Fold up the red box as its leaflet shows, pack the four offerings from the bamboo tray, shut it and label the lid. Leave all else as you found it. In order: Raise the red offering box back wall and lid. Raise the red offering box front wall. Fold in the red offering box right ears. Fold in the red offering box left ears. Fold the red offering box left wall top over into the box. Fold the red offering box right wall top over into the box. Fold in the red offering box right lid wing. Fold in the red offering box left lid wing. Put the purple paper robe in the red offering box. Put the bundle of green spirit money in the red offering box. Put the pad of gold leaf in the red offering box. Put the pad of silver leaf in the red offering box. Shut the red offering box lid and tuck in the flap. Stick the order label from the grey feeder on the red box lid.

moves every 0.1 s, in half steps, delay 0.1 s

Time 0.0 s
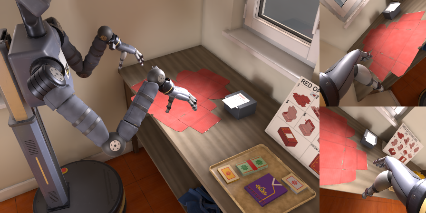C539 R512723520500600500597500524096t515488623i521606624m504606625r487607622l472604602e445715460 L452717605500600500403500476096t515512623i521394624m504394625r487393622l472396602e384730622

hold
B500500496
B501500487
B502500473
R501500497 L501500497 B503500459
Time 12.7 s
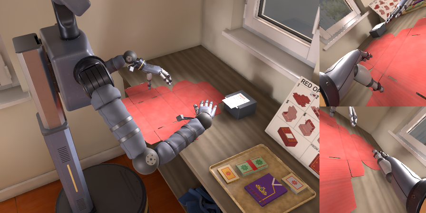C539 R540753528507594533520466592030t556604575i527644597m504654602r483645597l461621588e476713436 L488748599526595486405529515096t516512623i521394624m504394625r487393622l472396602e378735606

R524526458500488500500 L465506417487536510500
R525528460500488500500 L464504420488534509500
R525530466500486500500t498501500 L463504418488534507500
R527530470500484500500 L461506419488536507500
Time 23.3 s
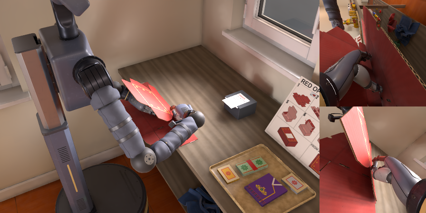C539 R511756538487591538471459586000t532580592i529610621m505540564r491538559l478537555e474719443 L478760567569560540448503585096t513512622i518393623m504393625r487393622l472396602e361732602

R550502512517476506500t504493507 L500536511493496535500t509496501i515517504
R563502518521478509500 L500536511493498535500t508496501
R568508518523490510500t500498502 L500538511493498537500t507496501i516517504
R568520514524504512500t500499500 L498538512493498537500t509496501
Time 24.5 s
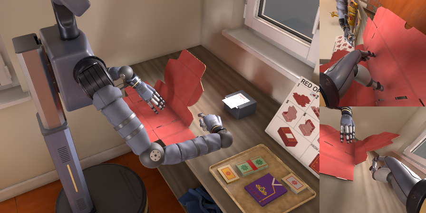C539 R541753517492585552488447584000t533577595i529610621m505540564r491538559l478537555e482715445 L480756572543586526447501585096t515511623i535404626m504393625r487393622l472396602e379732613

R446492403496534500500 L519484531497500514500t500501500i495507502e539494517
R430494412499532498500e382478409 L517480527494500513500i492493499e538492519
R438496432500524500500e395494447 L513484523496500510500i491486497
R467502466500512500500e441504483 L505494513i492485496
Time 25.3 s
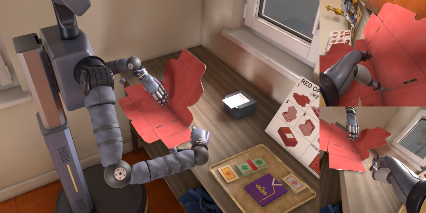C539 R528751494507586550511450586000t533578595i529610621m505540564r491538559l478537555e453711421 L484753579532592523447498585096t515512623i521394624m504393625r487393622l472396602e389730618

hold
hold
R501504502 L500502500
hold
hold
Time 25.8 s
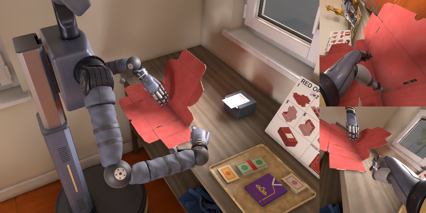C539 R528751495507586550511450586000t533578595i529610621m505540564r491538559l478537555e453711421 L484753579533592523447498585096t515512623i521394624m504393625r487393622l472396602e389730618

L500502500
hold
R501500504 L497500497
R523504530500492500500 L485498484504500490500
R548510561500482500500 L470496469510500481500
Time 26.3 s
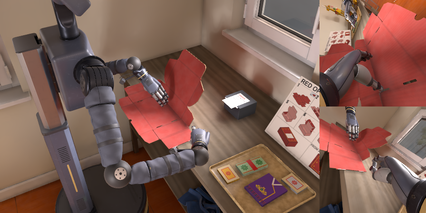C539 R528751495507586550511450586000t533578595i529610621m505540564r491538559l478537555e454711421 L484753579533592523447498585096t515512623i521394624m504393625r487393622l472396602e388730618

R561514577500476500500 L465502467511500478500
R558514580500476500500 L469508471508502482500
R542516584504476500500 L478516478506502487500
R521520591509476501500 L486524486505500491500
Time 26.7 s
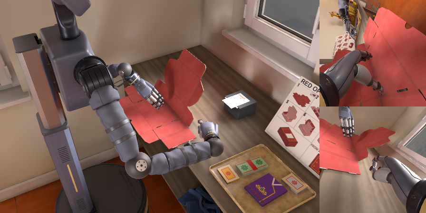C539 R539754510499586551498449586000t533578595i529610621m505540564r491538559l478537555e472716436 L478753573545585528447500585096t515512623i521394624m504393625r487393622l472396602e377732614

R503524594512478502500 L493530492502500495500
R490526592514480503500 L497532497
R481528592516480502500 L498532501
R477526589516482502500 L501530502i500501501
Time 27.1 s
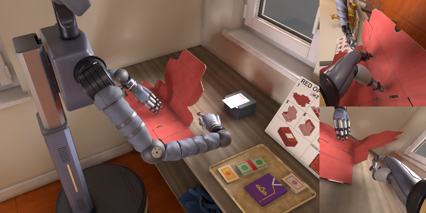C539 R541759530488581557485442580000t533578595i529610621m505540564r491538559l478537555e483720455 L476759571549582530447500585096t515512623i521394624m504393625r487393622l472396602e372732612

R471514563512484502500 L499530503
R464500534504488500500
R461492516497488499500 Lt505499501i506503502
R460486512496486500500e493504481 Lt507499501i507503502m501500500
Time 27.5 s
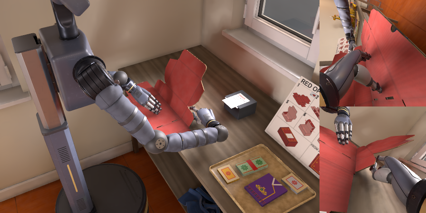C539 R533761544480576561476435572000t533578595i529610621m505540564r491538559l478537555e485722467 L476760570551581529448502585096t510513622i516393623m503393625r487393622l472396602e371731612

R462478509495482498500 Li508503501
R465474503492480497500 L502522506504500505500t508498501i509503501
R462476498487484494500 L502524506509500496500t509498501
R455482494482492492500 L500526504514498488500t509497501i507505502
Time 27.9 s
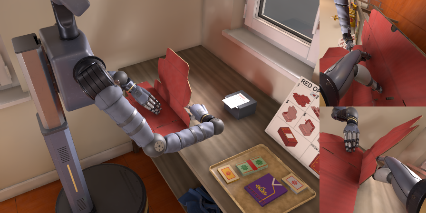C539 R524757545474580555465439572000t532577595i529610621m505540564r491538559l478537555e484722463 L476760570551581529448503585096t512514622i517393623m504393625r487393622l472396602e371732612

R448494489479504491500t501501499 L497528503517498484500t509496502i507506503
R445504486482514492500 L497530503519498482500i508507503
R447510487483522494500 L500530504519498482500t510496502i508506502
R454514486484524493500 L500528504519498484500t510495502i509506502
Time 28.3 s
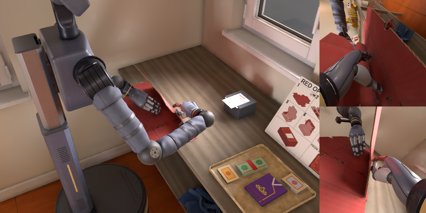C539 R514755543480588543463452580000t532578594i529610621m505540564r491538559l478537555e478722452 L476760570563569536448504585096t512514622i518393623m504393625r487393622l472396602e364731608

R473510491490516496500 L500528506514498492500t511495502i509506502
Li509508503
Rt503498503 Lt511494502i510510503
Rt504497504 Li510512503
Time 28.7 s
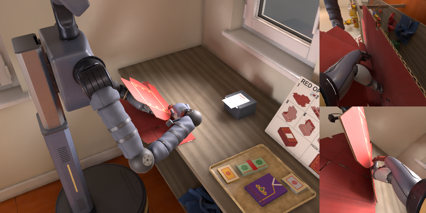C539 R508756540488592538471460587000t531580591i529610621m505540564r491538559l478537555e472721445 L476760570570559540448504586096t513514622i519392623m504393625r487393622l472396602e359731604

Li510513504
Rt504496505 Lt511493502i510515504
Rt504495505 Lt512492503i509518505
Rt505495505 Lt512491503i510517504
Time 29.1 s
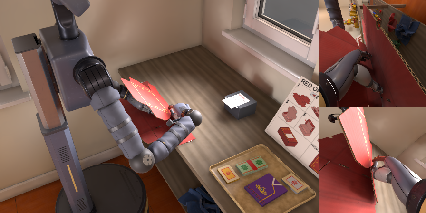C539 R508756541487592538472460587000t532580593i529610621m505540564r491538559l478537555e472722445 L476760570571559540448504586096t514515622i520393623m504393625r487393622l472396602e359731604

Rt505494505
Lt512490503
hold
Rt504494505 Lt511489503i509517504
hold
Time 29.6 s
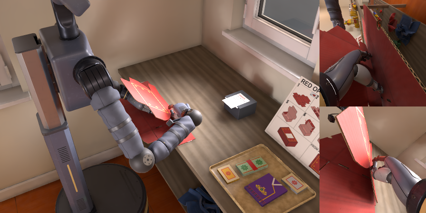C539 R508756541487592538472460587000t532579593i529610621m505540564r491538559l478537555e472722445 L476759570571559540448504586096t515515622i521393623m504393625r487393622l472396602e359731604

Rt504493505 Lt511488503
Rt505493505
R497512499 Lt512487504
R514508503507490501500 L501528508500498517500i509517504
R535502507515478505500 L502526510494498528500
R556500512520476507500t503494506 L502526510491498532500t512487503i510517504
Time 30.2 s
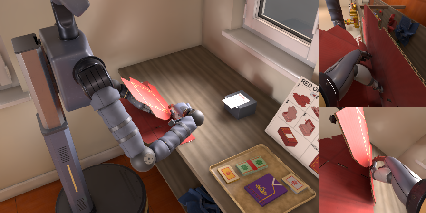C539 R510756542484590540468457584000t535577594i529610621m505540564r491538559l478537555e473722446 L476759570568562538448504585096t515513623i521393623m504393625r487393622l472396602e360731605

R567502516523482510500 L502526510489498532500e537504517
R569512516523494510500t501497502 L501528508490500534500e539504517
R568520509523508508500t500499501 L501526508489500532500
R567516480513516506500t498502498 L500520511493500525500
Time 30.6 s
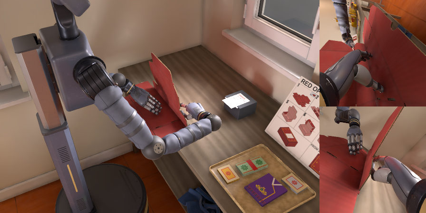C539 R523757545474581553464441572000t537572599i529610621m505540564r491538559l478537555e483722460 L477759570555577531447503585096t516513623i522393624m504393625r487393622l472396602e368732610

R563506447500520500500t496506496 L501510513498500516500
R553492423490526497500t496506496 L503502514503502512500t509489503i506517504
R539482413486530497500t497504497e478484418 L505494513502502510500i505517504
R528478409485532495500e470482409 L507488519499500509500t503496501i501514503
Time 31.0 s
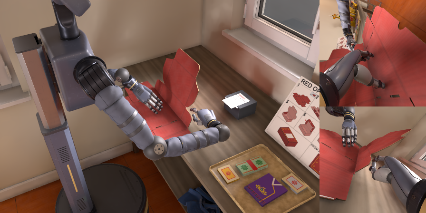C539 R536757532483581556477441578000t533577596i529610621m505540564r491538559l478537555e484720458 L478757571549583528448502585094t524505625i528398625m504393625r487393622l472396602e373732613

R517476409486532497500e460480411 L512484523499500509500t495504499i499510502
R493482406490532497500e437480402 L515480526496500510500t491509498i497500500
R463488403493534499500e411478396 L517478527494500513500t491509498i494489498
R436492405496534500500 L518480529494500513500i494486497
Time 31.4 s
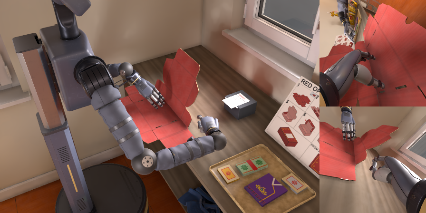C539 R537753512498586551496449586000t533578595i529610621m505540564r491538559l478537555e475716438 L480754576542587526447501585092t519508624i527409628m504393625r487393622l472396602e379731617

R425494414500532500500e371488427 L518482529494500511500i495488497
R445498442500520500500e405502467 L510488520494500507500i497494498
R478502477e458504493 L504496509497500503500
Re494502502
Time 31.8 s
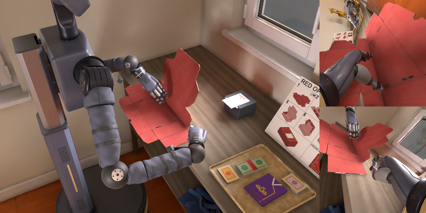C539 R525751496508587549512450586000t533578595i529610621m505540564r491538559l478537555e451713422 L483751581537590522447500585096t515512623i521395624m504393625r487393622l472396602e385728622

R503506501501500502500
hold
hold
R498500501
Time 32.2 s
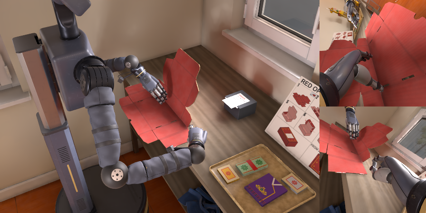C539 R526751497507587549513450586000t533578595i529610621m505540564r491538559l478537555e450713422 L483751581536591522447500585096t515512623i521394624m504393625r487393622l472396602e386728622

R498500501 L500500500
hold
hold
hold
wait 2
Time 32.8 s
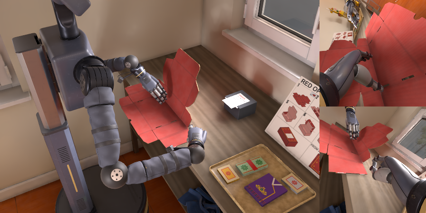C539 R525751497507587549513450586000t533578595i529610621m505540564r491538559l478537555e450713422 L483751581536591522447500585096t515512623i521394624m504393625r487393622l472396602e386728622

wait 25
Le500508489
Le495520465
L499500498e491526445
Le491528435
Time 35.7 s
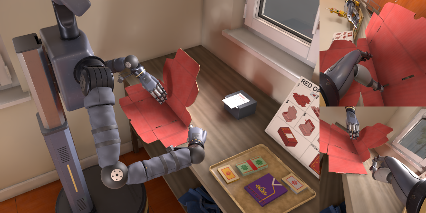C539 R525751497507587549513450586000t533578595i529610621m505540564r491538559l478537555e450713422 L483751581536591522447500585096t515512623i521394624m504393625r487393622l472396602e385730619

Le494524438
hold
hold
hold
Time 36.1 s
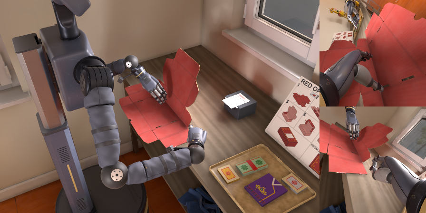C539 R525751497507587549513450586000t533578595i529610621m505540564r491538559l478537555e450713422 L483751581536591522447500585096t515512623i521394624m504393625r487393622l472396602e384735608

hold
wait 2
B497500500
B487500500
B472500500
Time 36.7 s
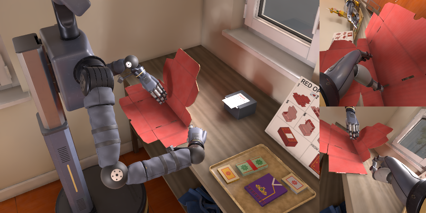C539 R525751497507587549513450586000t533578595i529610621m505540564r491538559l478537555e450713422 L483751581536591522447500585096t515512623i521394624m504393625r487393622l472396602e383735608

B458500500
B449500500
B446500500
B449500500
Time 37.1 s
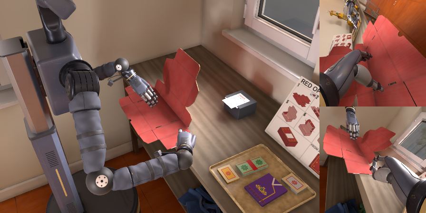C539 R510751489507587549513450586000t533578595i529610621m505540564r491538559l478537555e435713415 L468751574536591522447500585096t515512623i521394624m504393625r487393622l472396602e369735600

B458500500
B472500500
L503502503 B488500500
hold
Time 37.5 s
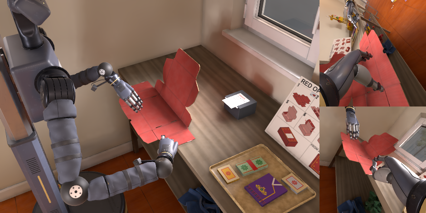C539 R493751481507586550512450586000t533578595i529610621m505540564r491538559l478537555e419713407 L451750565537590522447500585096t515512623i521394624m504393625r487393622l472396602e352735592

hold
hold
hold
hold
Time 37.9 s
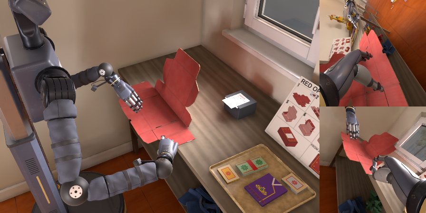C539 R494751481507587549513450586000t533578595i529610621m505540564r491538559l478537555e419713407 L451751566536591522447500585096t515512623i521394624m504393625r487393622l472396602e352735592

hold
hold
hold
hold
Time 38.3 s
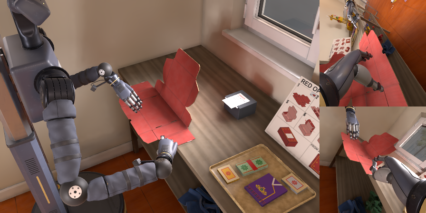C539 R494751481507587549513450586000t533578595i529610621m505540564r491538559l478537555e419713407 L451751566536591522447500585096t515512623i521394624m504393625r487393622l472396602e352735592

hold
hold
hold
hold
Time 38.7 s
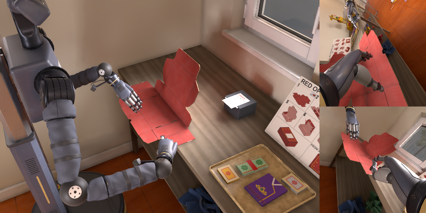C539 R494751481507587549513450586000t533578595i529610621m505540564r491538559l478537555e419713407 L451751566536591522447500585096t515512623i521394624m504393625r487393622l472396602e352735592

hold
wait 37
R461518511508506499500 L539500510499502503500
R423536522515510500500 L580500522498502505500
R408546528520512501500 L597498526496502506500
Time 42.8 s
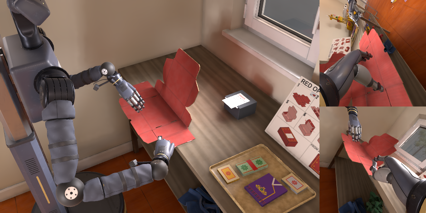C539 R488754483509585553515447583000t533578595i529610621m505540564r491538559l478537555e415714407 L457751567535591522448500585096t515512623i521394624m504393625r487393622l472396602e355734593

R410544528519514499500 L596498524496502506500e596484503
R408544528519514499500 L594500525496502506500e594476503
R413540526517512500500 L589502523496502506500e585464524
R447524517511506500500 L563516518497502503500e556470523
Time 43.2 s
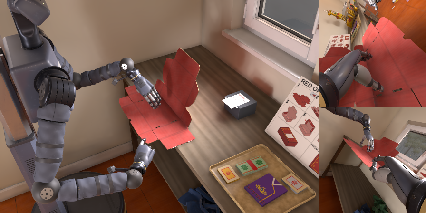C539 R469763489515576563522436573000t533578595i529610621m505540564r491538559l478537555e391720414 L477751572531593518449500586096t515512623i521394624m504393625r487393622l472396602e377731594

L535530512
L514540503
L506538498
R500500500 L506526489e503500501
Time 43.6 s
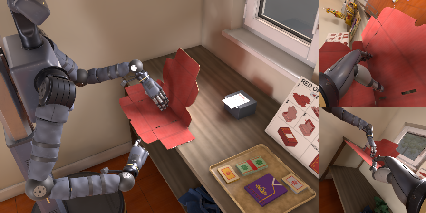C539 R464765491516574565524433571000t533578595i529610621m505540564r491538559l478537555e383721418 L485758574529594517450500587096t515512623i521394624m504393625r487393622l472396602e384727597

L516512481500498500500e514490509
L521510477501496502500e522486511
L522512474501496502500e523486508
L517520478i502500500e515492500
